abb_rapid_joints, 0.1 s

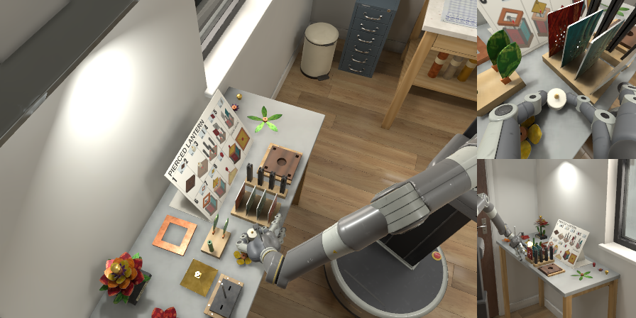R joints 12 75 -14 71 151 -58 55, 587 -412 892, -27 -68 -68, -93 37 0, 30, tips 0 -28 175, 30 114 165, 0 25 177, -30 114 165. Torso joints 929. Base. Camera 937 -63 2154, -36 -41 -84, -72 69 -3
MoveAbsJ [11.7,75.4,-14.3,70.5,150.6,-58.3,55.4], vmax, fine, tool0;
g_MoveTo 29.7;
Set_thumb [0.0,-27.5,174.9];
Set_index [30.3,114.1,165.4];
Set_middle [0.0,25.5,177.2];
Set_ring [-30.3,114.1,165.4];
Set_torso [928.6];
Set_base [0.0,0.0,0.0];

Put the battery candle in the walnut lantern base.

MoveAbsJ [11.6,75.0,-14.3,71.0,150.5,-58.3,55.4], vmax, fine, tool0;
g_MoveTo 14.8;
Set_thumb [0.0,2.0,162.2];
Set_index [30.3,106.2,170.4];
Set_middle [0.0,-20.4,153.2];
Set_ring [-30.3,106.2,170.4];
Set_base [0.3,0.0,0.0];
